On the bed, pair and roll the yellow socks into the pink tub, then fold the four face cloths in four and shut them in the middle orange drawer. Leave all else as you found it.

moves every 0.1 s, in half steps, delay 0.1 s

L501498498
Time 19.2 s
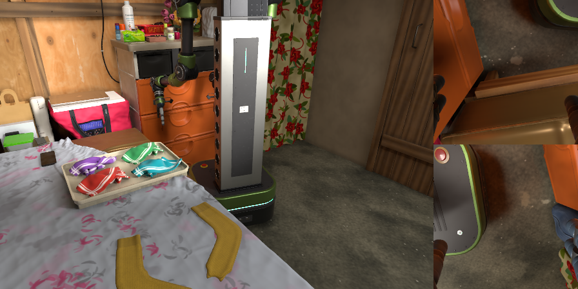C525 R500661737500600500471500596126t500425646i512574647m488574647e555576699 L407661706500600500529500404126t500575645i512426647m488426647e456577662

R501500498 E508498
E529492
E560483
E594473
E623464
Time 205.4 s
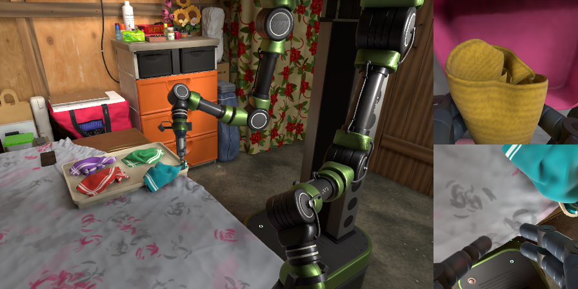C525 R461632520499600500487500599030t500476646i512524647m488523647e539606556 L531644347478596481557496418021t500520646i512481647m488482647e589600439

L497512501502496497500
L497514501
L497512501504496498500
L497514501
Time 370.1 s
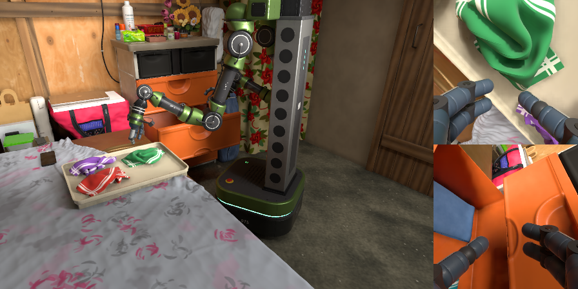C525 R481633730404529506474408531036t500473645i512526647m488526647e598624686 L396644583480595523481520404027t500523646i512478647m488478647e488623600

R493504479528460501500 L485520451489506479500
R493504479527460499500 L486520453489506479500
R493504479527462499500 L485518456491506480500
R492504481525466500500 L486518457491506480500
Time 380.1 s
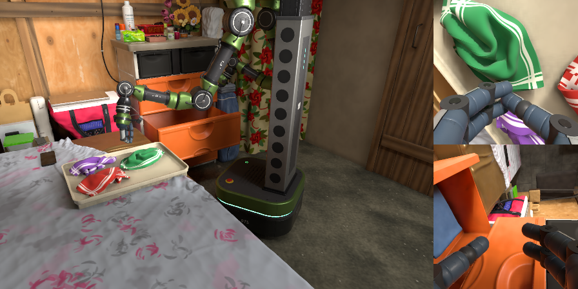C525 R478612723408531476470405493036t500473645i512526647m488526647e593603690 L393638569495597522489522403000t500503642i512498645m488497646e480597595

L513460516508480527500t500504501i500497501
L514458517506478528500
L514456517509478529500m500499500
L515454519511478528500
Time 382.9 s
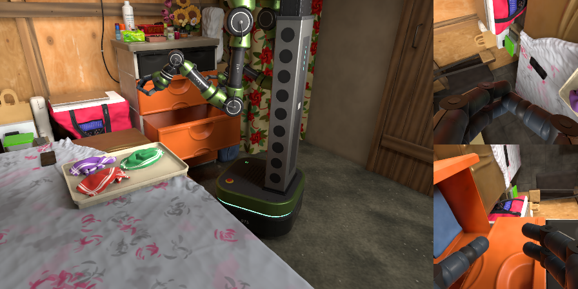C525 R478613723408531476470405493036t500473645i512526647m488526647e593603690 L406584609411534529520588458000t500504642i512497646m488497646e516607605

L514454560532492505500t500503501
L513456561533492503500i500499500
L513458561533494503500
L513462561532496501500t500496498i500503498m500504498
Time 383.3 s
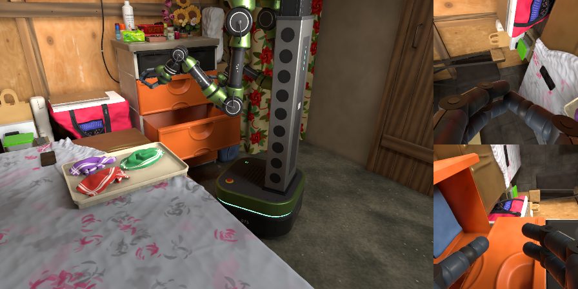C525 R478613723408531476470405493036t500473645i512526647m488526647e593603690 L408577619409527531520595476000t500507643i512496647m488496646e516607606

L513464557530496500500t500486493i500512494m500512494
L511470549525498500500t500477486i500519489m500519489
L509476538519498501500t500484490i500514492m500514492
L505486522512500501500t500492496i500508496m500508496
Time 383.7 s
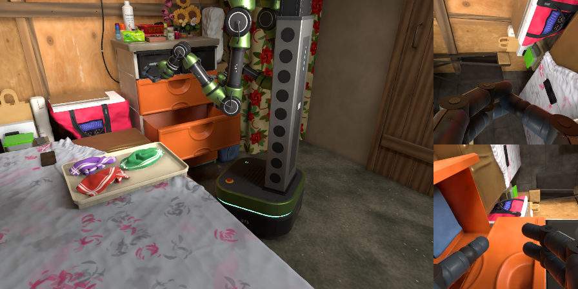C525 R478613723408531476470405493036t500473645i512526647m488526647e593603690 L409572627408522532520598490000t500500640i512500644m488499644e515607606

L504492512t500499500i500502499m500502499
Lt500506503i500497502m500497502
Li500497502m500497502
Lt500505502
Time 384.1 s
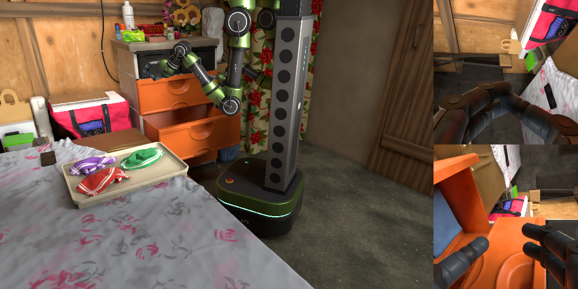C525 R478613723408531476470405493036t500473645i512526647m488526647e593603690 L409571629408521533519598493000t500504642i512497646m488497646e514607606

L502498499
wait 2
L501498497t500497498i500503498m500503498
Lt500486493i500511494m500512494
Lt500478486i500518489m500519489
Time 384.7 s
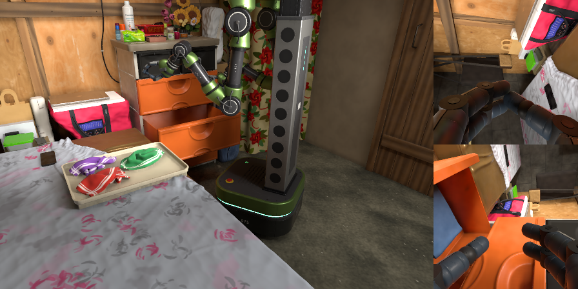C525 R478613723408531476470405493036t500473645i512526647m488526647e593603690 L409571628408521533519598493000t500505642i512497646m488497646e514607606

Lt500484491i500513493m500514493
Lt500493496i500507496m500507496
Lt500500501i500501499m500502499
Lt500506503i500496502m500497502
L501504493497500499500t500508503i500495502m500495502
L498512480491502500500t500517503i500486503m500485502
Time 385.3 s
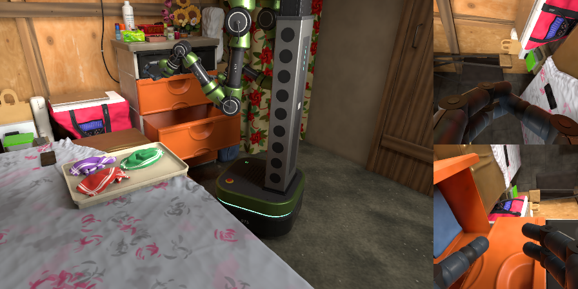C525 R478613723408531476470405493036t500473645i512526647m488526647e593603690 L409571628408521533519598493000t500503641i512497646m488498646e514607606

L493526463482504501500t500526503i500480502m500477502
L488538448472506504500t500524502i500476501m500476501
L484548433465508503500t500515501m500483500
L481556426460510501500i500490499
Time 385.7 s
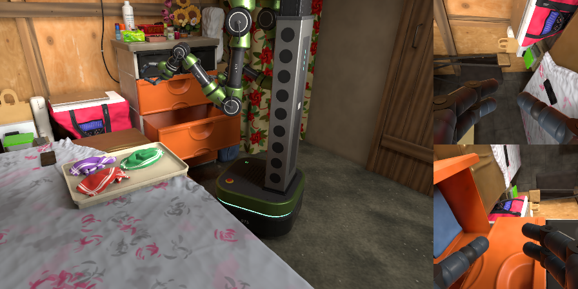C525 R478613723408531476470405493036t500473645i512526647m488526647e593603690 L408576622409524533519597482035t500528645i512477648m488476648e516607606

L480560422456512499500t500501500m500497499
L479564423454514495500i500500499
L480564425454516495500
L482564428455516493500t500499501
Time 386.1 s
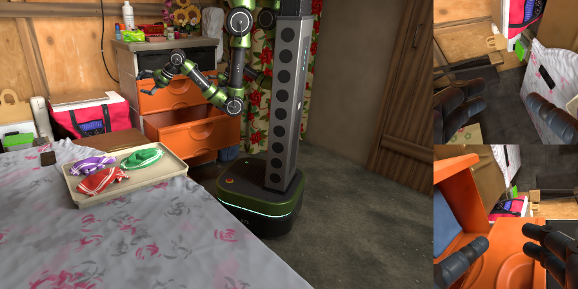C525 R478612723408531476470405493036t500473645i512526647m488526647e593603690 L404586610411532533517589458043t500531645i512471647m488471647e517607605

L481562431457518492500
L483562434458520489500m500501500
L482562437459520488500t500499500i500501500
L481562440460522485500
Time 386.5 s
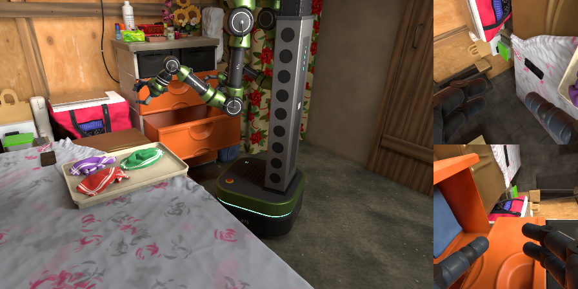C525 R478612723408531476470405493036t500473645i512526647m488526647e593603690 L401597599417545533516576437042t500530646i512471647m488471647e514607605

L482560442462522484500
L481558444462524484500
L483558448464524483500
L482558450464526481500
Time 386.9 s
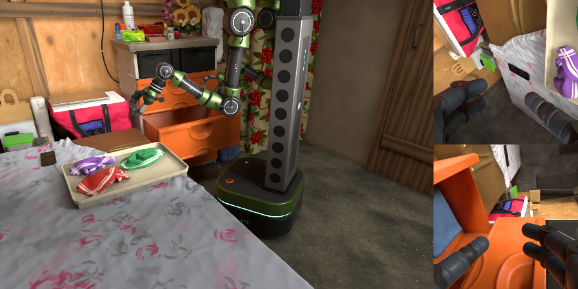C525 R478612723408531476470405493036t500473645i512526647m488526647e593603690 L398607590426559533512559420041t500530645i512472647m488472647e510606603

L483556452466526480500
L484556454468528479500
L485556456470528478500
L484556458469528476500
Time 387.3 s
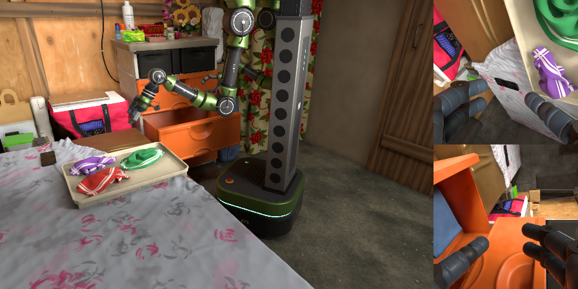C525 R478613723408531476470405493036t500473645i512526647m488526647e593603690 L396617582439573531505542410041t500530645i512472647m488472647e503605601

L484554461471528475500
L484554463472530474500
L485554465474530473500
L486554466476530472500
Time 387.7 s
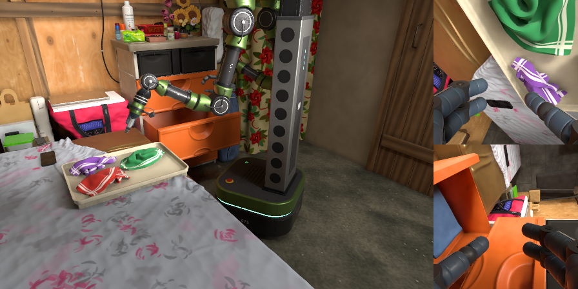C525 R478613723408531476470405493036t500473645i512526647m488526647e593603690 L393627575455585527494528404041t500530645i512472647m488472647e496603599

L485552467478530471500
L487552471479530470500
L485550472481530469500
L486548474483530468500
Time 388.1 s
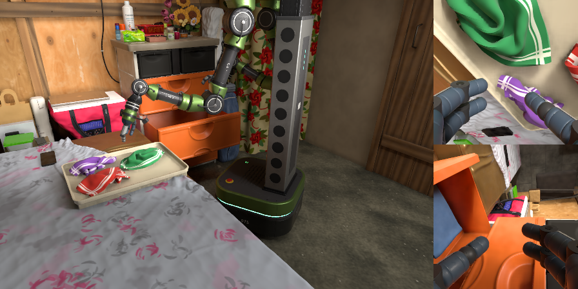C525 R478612723408531476470405493036t500473645i512526647m488526647e593603690 L391636570475594523481518403041t500530645i512472647m488472647e488600597

L488546474483530468500
L489544476486528469500
L491538480487524473500
L491530484490520478500
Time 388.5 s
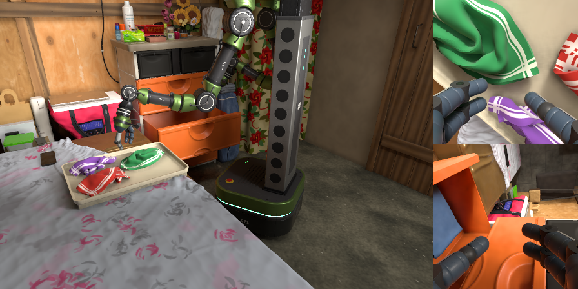C525 R478612723408531476470405493036t500473645i512526647m488526647e593603690 L389644566496598517468515406041t500530645i512472647m488472647e479596595

L494518489492514486500
hold
L502502499
hold
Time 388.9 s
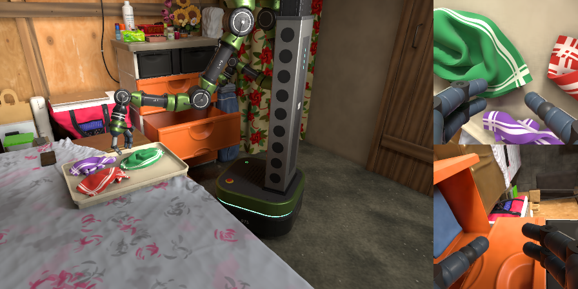C525 R478612723408531476470405493036t500473645i512526647m488526647e593603690 L388647564505599513462514408041t500530645i512472647m488472647e476594594

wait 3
L501498502
hold
hold
L500506500500502500500t500498500i500502500m500502500
L497514499498502501500t500494499i500504499m500505499
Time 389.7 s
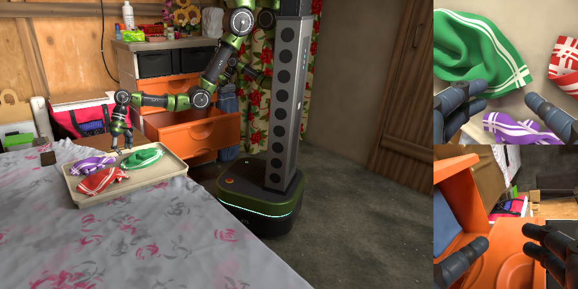C525 R478612723408531476470405493036t500473645i512526647m488526647e593603690 L389648564505599513462514408041t500530645i512472647m488472647e476595594

L495526496496504502500t500498500i500502500m500502500
L493534492495506503500t500501500i500499500m500499500
L493542490495506503500t500502500i500499500m500498500
L491544491495506503500i500499500
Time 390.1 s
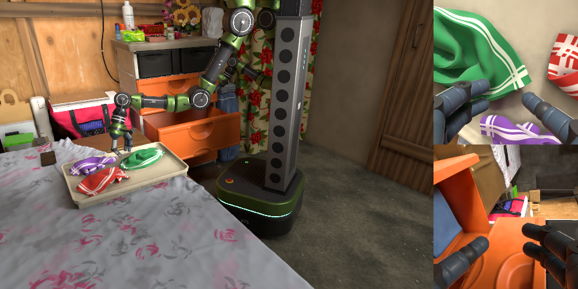C525 R478612723408531476470405493036t500473645i512526647m488526647e593603690 L388652563505599511460512409037t500527645i512474646m488474647e476594594

L491546491493506504500
L491544491493508504500
L493538492
L494528494495506503500
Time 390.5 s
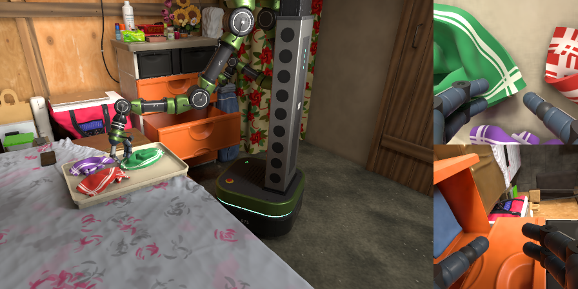C525 R478612723408531476470405493036t500473645i512526647m488526647e593603690 L386660561504600508456509410038t500528645i512473646m488473646e475594594

L498524496
L500522500
L501522502
L503522501500500500500
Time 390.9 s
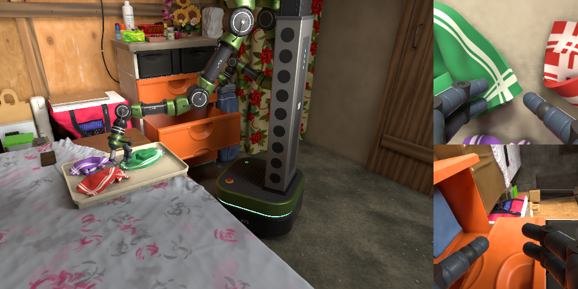C525 R478612723408531476470405493036t500473645i512526647m488526647e593603690 L385664561503600506455507411038t500528645i512473646m488473646e474593594

L502524499
L502522499
L502516499
hold
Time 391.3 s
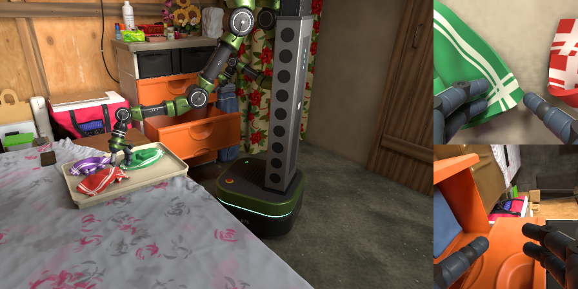C525 R478612723408531476470405493036t500473645i512526647m488526647e593603690 L385668561504600506455507411038t500528645i512473646m488473646e473593594

hold
L501498502
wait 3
L503502501
hold
L503504501
Lt500500501
